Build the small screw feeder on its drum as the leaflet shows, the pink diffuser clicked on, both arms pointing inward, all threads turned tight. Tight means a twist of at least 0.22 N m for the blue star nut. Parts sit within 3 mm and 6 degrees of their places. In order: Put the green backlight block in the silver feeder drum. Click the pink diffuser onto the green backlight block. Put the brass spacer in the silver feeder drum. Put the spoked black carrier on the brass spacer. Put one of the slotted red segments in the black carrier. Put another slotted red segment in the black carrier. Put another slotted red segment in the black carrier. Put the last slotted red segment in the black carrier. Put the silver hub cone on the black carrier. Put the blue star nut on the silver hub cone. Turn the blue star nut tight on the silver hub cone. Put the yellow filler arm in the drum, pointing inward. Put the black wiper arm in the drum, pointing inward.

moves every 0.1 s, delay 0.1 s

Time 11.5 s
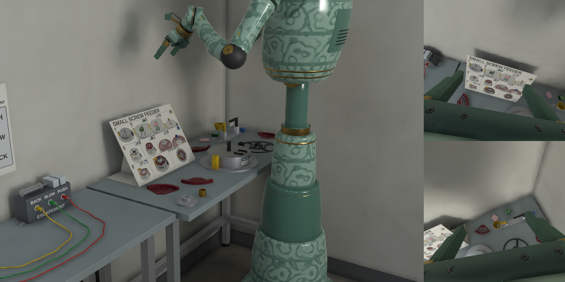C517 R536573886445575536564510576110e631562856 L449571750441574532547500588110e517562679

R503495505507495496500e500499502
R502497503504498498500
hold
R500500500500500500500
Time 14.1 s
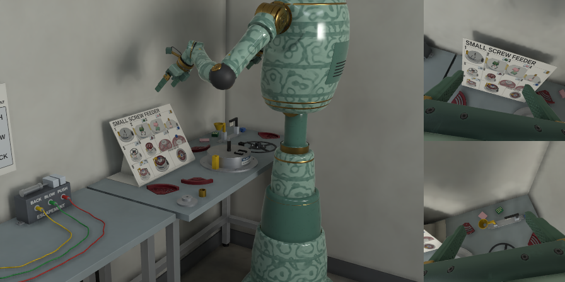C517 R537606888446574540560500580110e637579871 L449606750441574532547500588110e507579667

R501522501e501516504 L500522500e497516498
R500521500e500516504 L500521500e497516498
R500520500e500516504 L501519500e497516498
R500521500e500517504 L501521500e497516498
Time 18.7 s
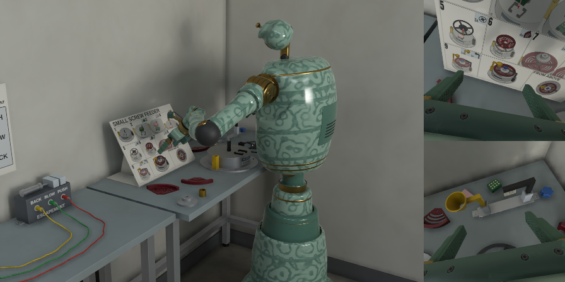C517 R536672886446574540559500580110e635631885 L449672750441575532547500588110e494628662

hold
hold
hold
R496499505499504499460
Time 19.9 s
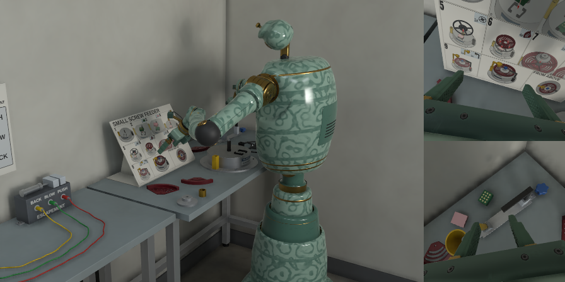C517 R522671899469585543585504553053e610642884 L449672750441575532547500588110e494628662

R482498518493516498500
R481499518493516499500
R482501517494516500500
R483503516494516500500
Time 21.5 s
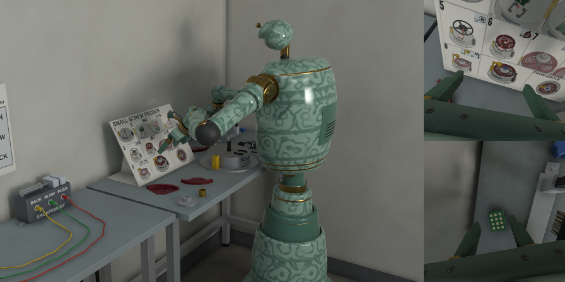C517 R503691916492596526598512483053e575641876 L449672750441575532547500588110e494628662

R499520498500501500500
R499522498
R499518499
R500510499
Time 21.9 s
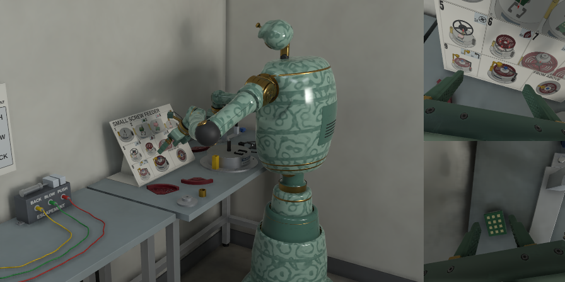C517 R503699916493596525598512482053e574642874 L449672750441575532547500588110e494628662

hold
hold
R500500500500500500460
R500500500500500500460
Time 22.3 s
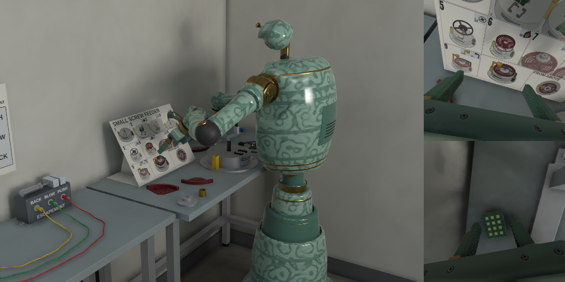C517 R503700916492596526598512482053e574643873 L449672750441575532547500588110e494628662

R500499500500500500460
R501499500500500500490
R501499500500500500490
R500499500500500500490
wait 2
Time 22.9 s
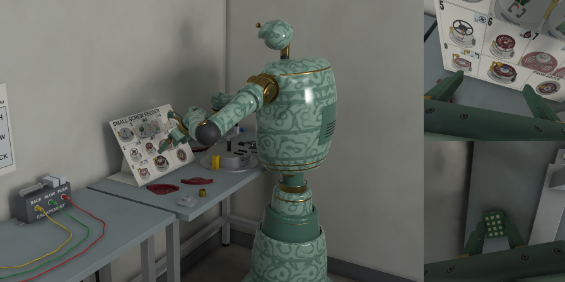C517 R503701916493596525598512482035e574643873 L449672750441575532547500588110e494628662

hold
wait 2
R500487500500498500500
R500472500500495500500
R502460498500491500500
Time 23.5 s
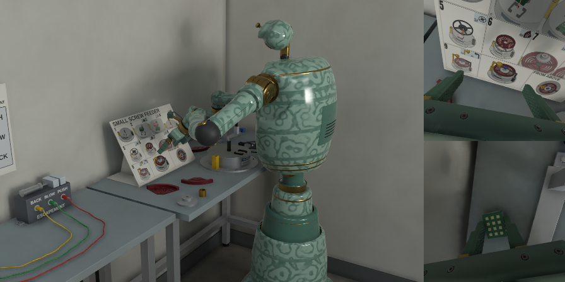C517 R503697916492596526598512485035e574642874 L449672750442575532547500588110e494628662

R503453496500488500500
R507453492500485500500
R511458487499483499500
R515468483499482499500
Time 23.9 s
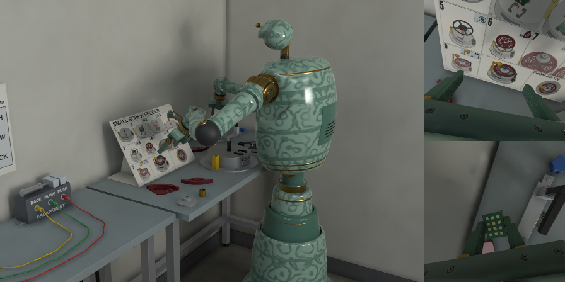C517 R505677913486596524599513504035e579639879 L449672750441575532547500588110e494628662

R516477481499481500500
R518484479499481500500
R520490477499482499500
R522494475499482499500
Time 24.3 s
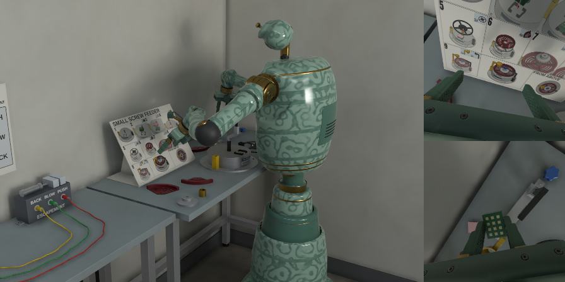C517 R512668904480596520594513532035e589639883 L449672750442575532547500588110e494628662

R523497475499481499500
R523500474499481499500e526505501
R523502473499481500500
R522502472499481500500
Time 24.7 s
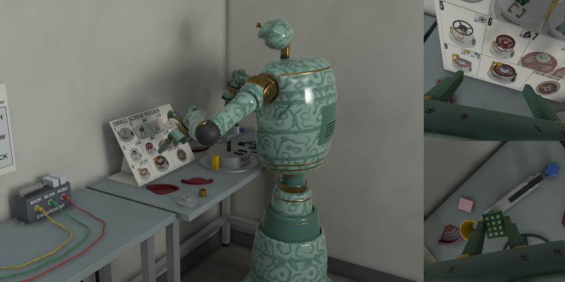C517 R522667893476596513582512556035e600640884 L449671750441575532547500588110e494628662

R521502472499482499500
R519503471499482499500
R516503470499481500500
R513503470499481500500e511506496
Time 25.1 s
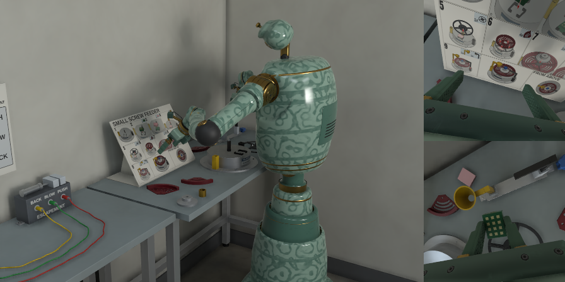C517 R530668881474596506563512577035e611641885 L449672750441575532547500588110e494628662

R511503468499481500500
R508504467500482500500
R505504467500482499500
R502505466499481499500
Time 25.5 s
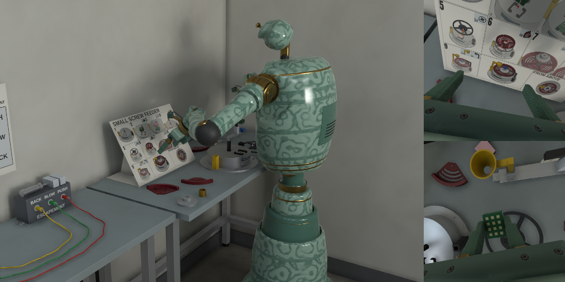C517 R534669867473596499539512591035e615643883 L449672750441575532547500588110e494628662

R501505465499481500500
R500505465499482500500e489512492
R499504465500482500500e486513491
R499504465500482500500
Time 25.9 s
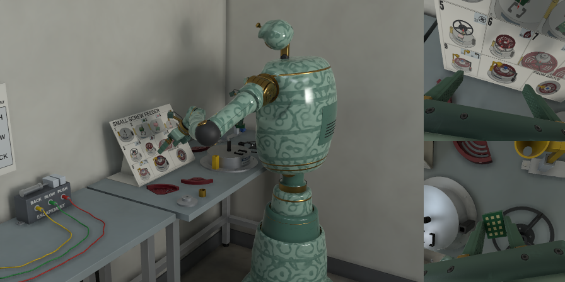C517 R534672852475596491512512598035e611647880 L449672750441575532547500588110e494628662

R499504465500482500500
R499505465499482500500
R499505465499482500500
R499504465500482500500
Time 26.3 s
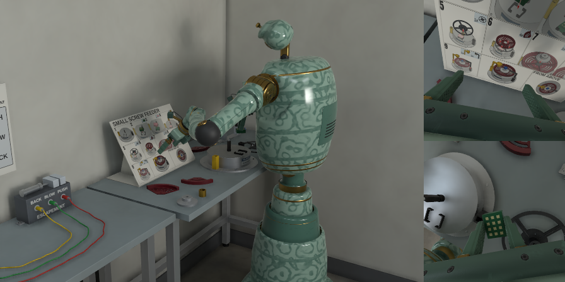C517 R533674836479596484484512598035e604651877 L449672750441575532547500588110e494628662

R499504465500482500500e481512485
R500504465499482500500
R500505465499482500500
R500505466500482500500
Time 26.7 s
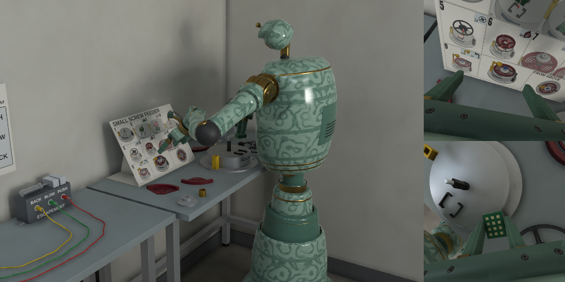C517 R533676821484596479458513590035e595656871 L449672750441575532547500588110e494628662

R500504466500481500500
R500504465499481500500
R500504466499482500500e481510478
R500504467500483501500
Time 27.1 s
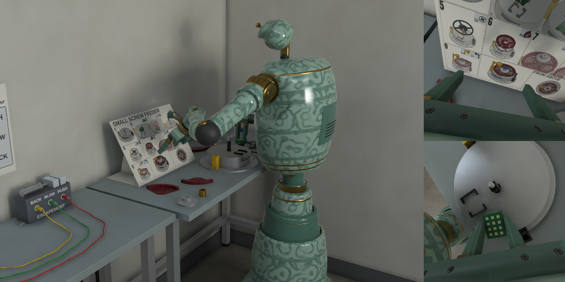C517 R533679806491596475434513574035e586659864 L449672750441575532547500588110e494628662

R500504468500483501500
R500503472500485500500
R499503479500489500500
R500501488499494500500e493499495
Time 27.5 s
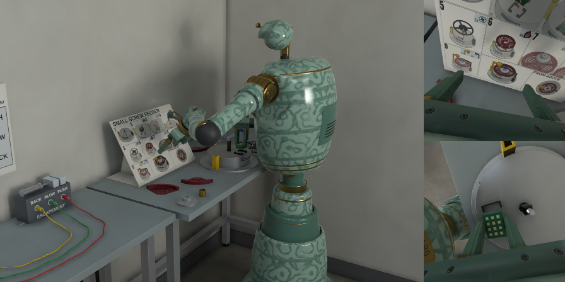C517 R532680793497597474419512557035e578662855 L449672750441575532547500588110e494628662

hold
hold
hold
hold
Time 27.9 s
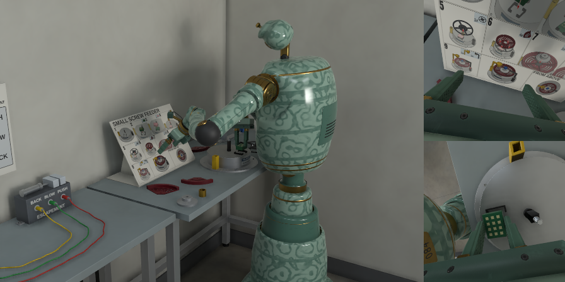C517 R532681791497596473417513554035e576661854 L449672750441575532547500588110e494628662

R500501500
R499502500
R498503500500499500500
R498504499
R499505500
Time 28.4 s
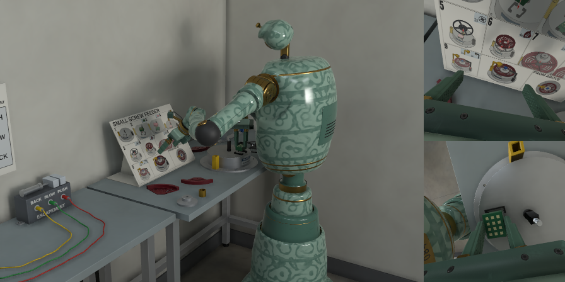C517 R532682791498596473416513553035e576662853 L449672750441575532547500588110e494628662

R500504500
R501504500
R501505500
R500505500
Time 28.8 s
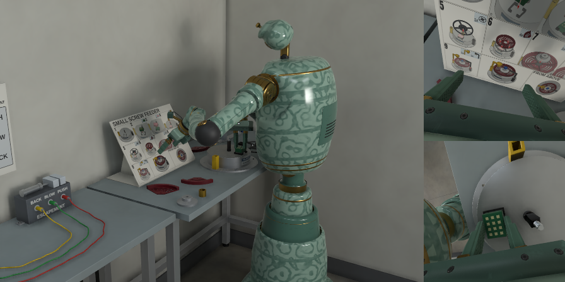C517 R531684791498596473416513553035e578663852 L449672750441575532547500588110e494628662

R500504500
R500504500
R500503500
R500503500
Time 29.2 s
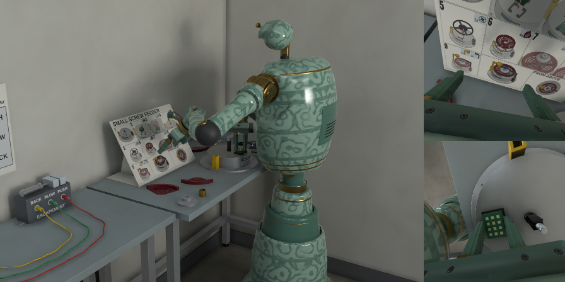C517 R531686791498596473416513553035e579665851 L449672750441575532547500588110e494628662

hold
R500500500500500500500
hold
hold
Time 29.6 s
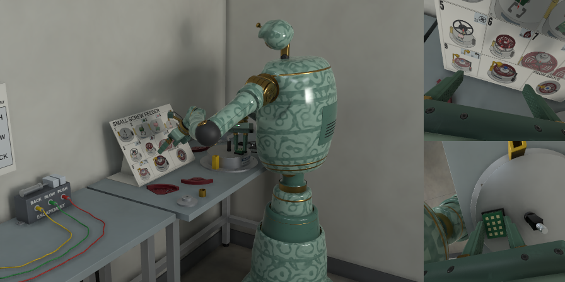C517 R531686791497596473416512553035e579665851 L449672750441575532547500588110e494628662

hold
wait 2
R501500500500500500510
hold
hold
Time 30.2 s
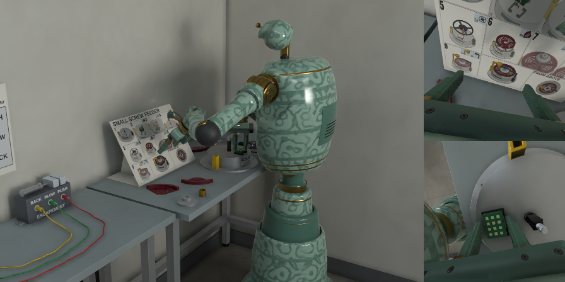C517 R531686791497596473416512553045e579665851 L449672750441575532547500588110e494628662

hold
R500497500
R500487500501504500500
R499475501501508500500
R498466503501513500500
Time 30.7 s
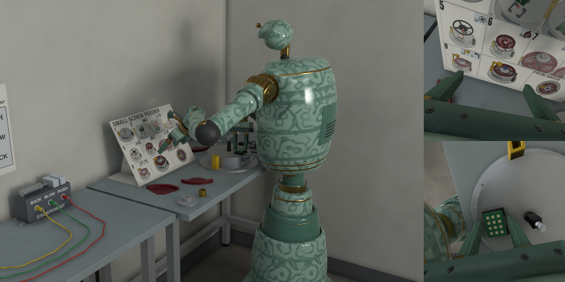C517 R531684791497596474418512555045e577663852 L449672750441575532547500588110e494628662

R498464505501516500512
R496469507501518499500e479471517
R495477509501518499500
R494484511501518499500
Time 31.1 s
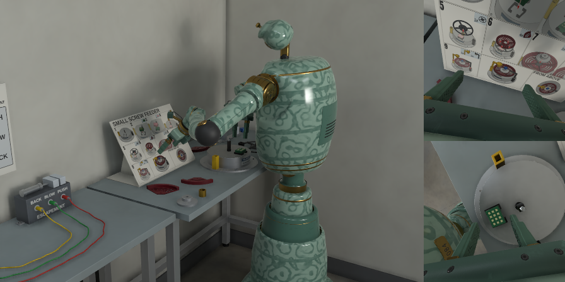C517 R530669793491597477432511573057e567650861 L449672750441575532547500588110e494628662

R494489513501518499500
R493493513501518499500
R493497514501518500500
R493499515501518500500
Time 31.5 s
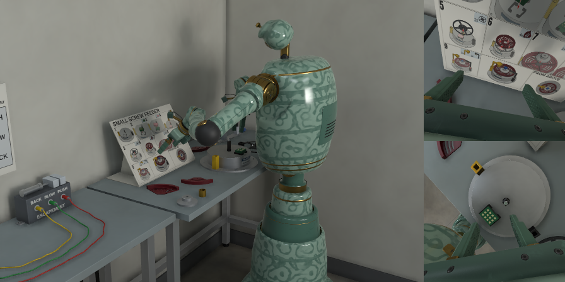C517 R527664798486597482455511589057e564642866 L449672750441575532547500588110e494628662

R493501516501518499500e504497507
R493503517501518499500
R493505516501518499500
R492505517501518499500
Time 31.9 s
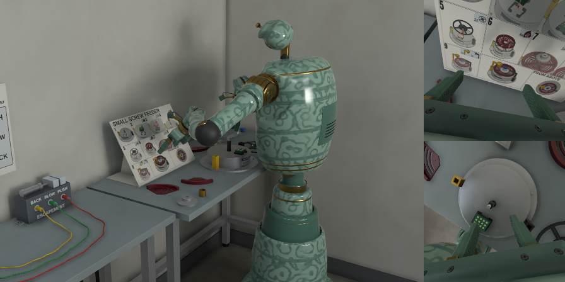C517 R524665805483598487482510598057e566640870 L449672750442575532547500588110e494628662

R493505517501518499500
R493505516501518499500
R493506516500518499500
R493505517500518499500e506500504
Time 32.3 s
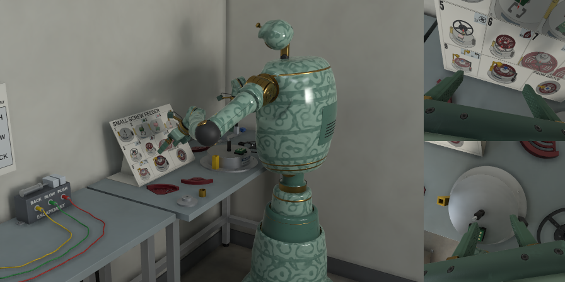C517 R521667813482598493510509599057e568638873 L449672750441575532547500588110e494628662

R493505517501518499500
R493505517501518499500
R493505517500518499500
R493505516500518499500
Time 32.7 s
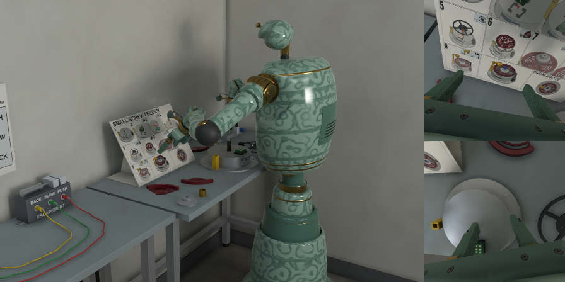C517 R517670820483598498537508593057e570637875 L449672750441575532547500588110e494628662

R494505516501519499500
R494505516501518499500
R493505516500518499500e503501502
R493505517500518500500
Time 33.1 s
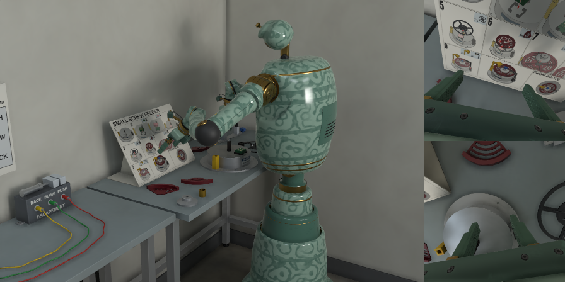C517 R514672827485599503561507579057e571635877 L449672750441575532547500588110e494628662

R494505516500518499500
R494505516500518499500
R493505516500518499500
R493505516499518499500
